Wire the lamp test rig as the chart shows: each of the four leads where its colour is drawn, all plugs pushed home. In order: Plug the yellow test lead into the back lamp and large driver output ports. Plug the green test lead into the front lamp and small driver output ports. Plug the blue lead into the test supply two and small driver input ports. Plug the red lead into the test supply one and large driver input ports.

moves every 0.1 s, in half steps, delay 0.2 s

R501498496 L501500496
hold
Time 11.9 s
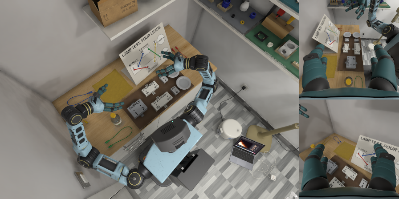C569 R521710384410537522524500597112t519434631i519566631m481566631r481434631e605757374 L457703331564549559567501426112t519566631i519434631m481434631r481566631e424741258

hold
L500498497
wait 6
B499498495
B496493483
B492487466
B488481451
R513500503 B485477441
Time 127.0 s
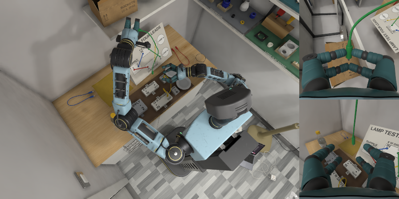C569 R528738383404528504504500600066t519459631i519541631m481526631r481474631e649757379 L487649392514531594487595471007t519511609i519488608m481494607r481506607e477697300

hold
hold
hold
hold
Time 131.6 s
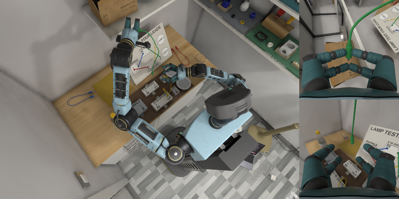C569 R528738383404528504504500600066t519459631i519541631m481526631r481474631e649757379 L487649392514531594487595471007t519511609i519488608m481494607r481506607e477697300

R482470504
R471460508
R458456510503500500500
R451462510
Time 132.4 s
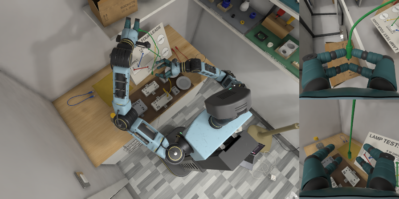C569 R516729386404529504504499600066t519459631i519541631m481526631r481474631e633757385 L487649393514531594487595471007t519511609i519488608m481494607r481506607e477696300

hold
R497500498
R501500498
hold
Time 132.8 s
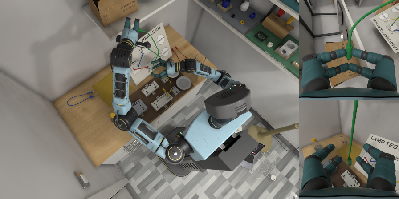C569 R511730386404528504504498600066t519459631i519541631m481526631r481474631e627758385 L487649392514531594487595471007t519511609i519488608m481494607r481506607e477696300

hold
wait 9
R491506498
R483512499
R484510500
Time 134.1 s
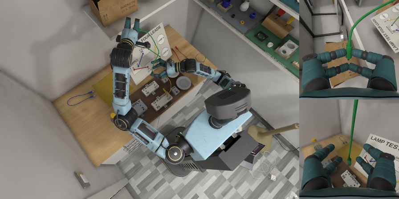C569 R511730386404528504504498600066t519459631i519541631m481526631r481474631e627758385 L487649392514531594487595471007t519511609i519488609m481494607r481506607e477697300

R493506499
hold
hold
hold
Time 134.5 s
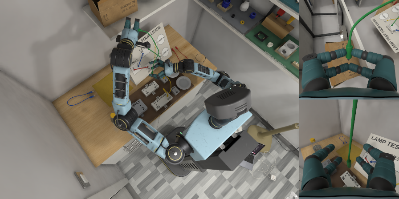C569 R508732387404528505504498600066t519459631i519541631m481526631r481474631e625758385 L487649392514531594487595471007t519511609i519488609m481494607r481506607e477696300

hold
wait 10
Rm500494500r500506500
Rm500487498r500513498
Rm500484495r500516495
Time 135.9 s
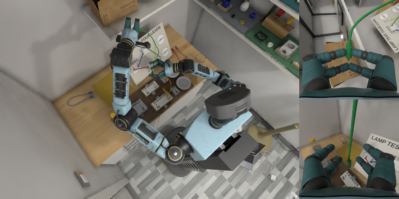C569 R508732387404528505504498600066t519459631i519541631m481526631r481474631e625759385 L487649392514531594487595471007t519511609i519488609m481494607r481506607e477697300

Rm500484495r500516495
Rm500485494r500515494
Rm500485493r500515493
Rm500486492r500514492
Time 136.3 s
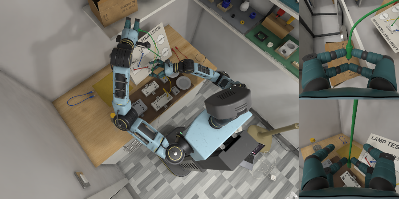C569 R508732387404528504504498600066t519459631i519541631m481510628r481490627e625759385 L487649392514531594487595471007t519511609i519488609m481494607r481506607e477697300

Rm500486492r500514492
hold
Rm500486493
hold
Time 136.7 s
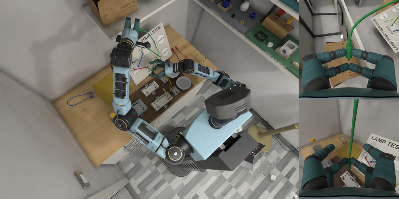C569 R508732387404528504504498600066t519459631i519541631m481509627r481491627e625759385 L487649392514531594487595471007t519511609i519488609m481494607r481506607e477696300

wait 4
R498492503506498499500 L496506489500498497500
R493482509512496497500 L489516478499498494500
R484466518525494497500 L476534463500494490500e472538465
R477452525537490496500 L465552447501492486500
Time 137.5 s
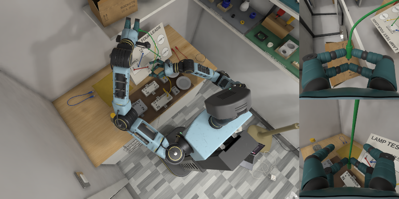C569 R508732387404528504504498600066t519459631i519541631m481509627r481491627e625758385 L487649392514531594487595471007t519511609i519488609m481494607r481506607e477697300

R472438529545488495500 L460570438502492481500
R472428532548486494500 L460582435503492477500
R476420530549484496500 L464592439501490473500
R482418526549484496500 L469598442498490470500
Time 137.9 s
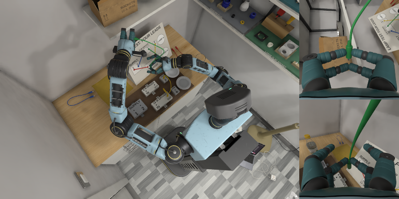C569 R504724391405530505498478598066t519459631i519541631m481509627r481491627e620751391 L481657384512529595496596472007t519511609i519488609m481494607r481506607e471706292

R485414522548484497500 L476602450495488468500
R488414518547486496500 L480606458493488464500
R490412515547486496500 L488610470485486458500
R493412512545486495500e474424520 L495614483479484453500
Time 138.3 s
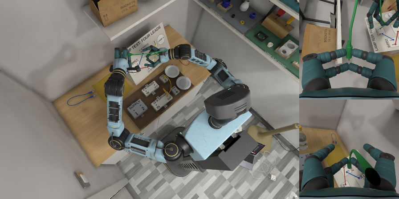C569 R500710396405532505488450586066t519459631i519541631m481509627r481491627e613739398 L475674374511526596515595472007t519511609i519488609m481494607r481506607e467723278

R497412508544486496500e478428515 L507614501473480448500
R502412504542484498500 L522610515471480444500
R504410501542484498500 L536604526472478439500
R507410498542484498500 L548600533477480439500
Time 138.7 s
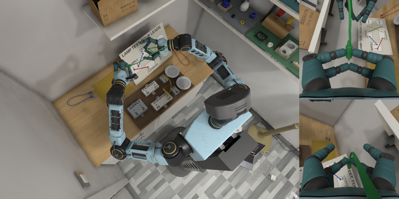C569 R498697399406533505479431569066t519459631i519541631m481509627r481491627e608726401 L473692371509532594540586467007t519511609i519488609m481494607r481505607e468734269

R511412493540486498500 L556598532486480438500
R512412489540486498500 L563596527496480438500
R514412486540486498500 L568594521507480437500
R516412482540486498500 L572592516515482436500
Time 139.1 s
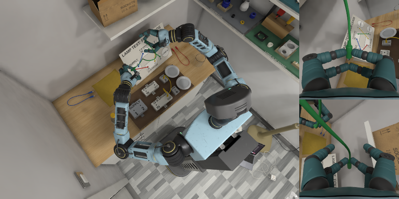C569 R498679399406534505471415544066t519459631i519541631m481509627r481491627e604714402 L480714376512543589575555464007t519511609i519488609m481494607r481506607e472742270

R519414479538486500500 L574592516523484436500
R522416479538486500500 L579588517527484440500
R523420477536486500500 L578580521527486453500
R523428477533488500500 L574566526523488467500
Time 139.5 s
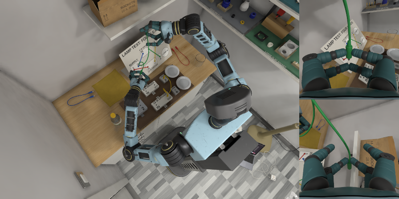C569 R500663396406534505467407519066t519459631i519541631m481509627r481491627e601703401 L492731380517531594595522476007t519511609i519488609m481494607r481505607e484758266

R521446481526490500500 L557548525516492482500
R514464486517494501500 L541530520510496490500
R506480492 L521516509
hold
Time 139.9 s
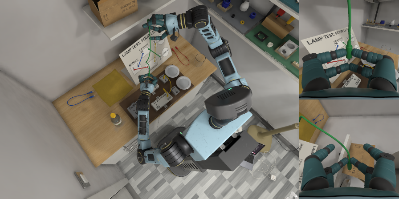C569 R504651393406534504466406497066t519459631i519541631m481509627r481491627e599694399 L505743385515513598599501485007t519511609i519488609m481494607r481505607e501771263

L501500498
L501498498
hold
R504500498501500498500
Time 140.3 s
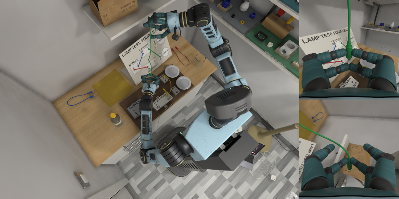C569 R504648392406534504466406493066t519459631i519541631m481509627r481491627e599692398 L507745386514510598599500485007t519511609i519488609m481494607r481505607e504772263

hold
R502498497
L502500501
hold
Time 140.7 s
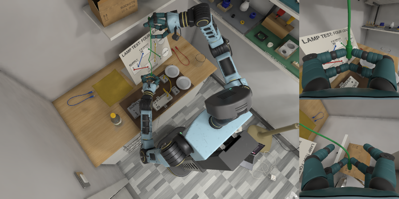C569 R505648392406534504465406493066t519459631i519541631m481509627r481491627e599692398 L507745386515511598599500485007t519511609i519488609m481494607r481505607e504772263

hold
hold
Lt500496497i500506497m500504497r500496497
Lt500499499i500502499m500501499r500499499
Lt500501500i500499500m500499500r500501500
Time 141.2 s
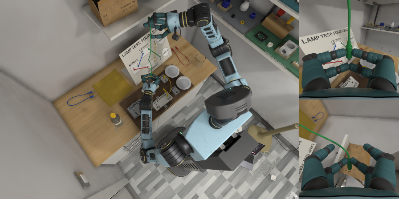C569 R505648392406534504465406493066t519459631i519541631m481509627r481491627e599692398 L507745387515511598599500485007t519511609i519488609m481494607r481505607e504772263

Lt500503500i500497500m500497500r500503500
Lt500505500i500495500m500495500r500505500
Lt500516502i500485502m500483502r500518502
Lt500525512i500478512m500473512r500528512
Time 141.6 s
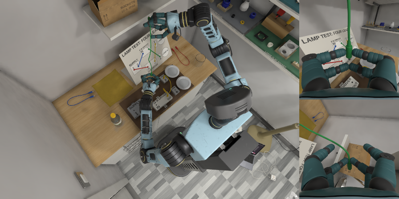C569 R505648392406534504465406493066t519459631i519541631m481509627r481491627e599692398 L507745387515511598599500485010t519513609i519486609m481492608r481507608e504772263

Lt500518509i500480510m500476511
Lt500511507m500483509r500517509
hold
hold
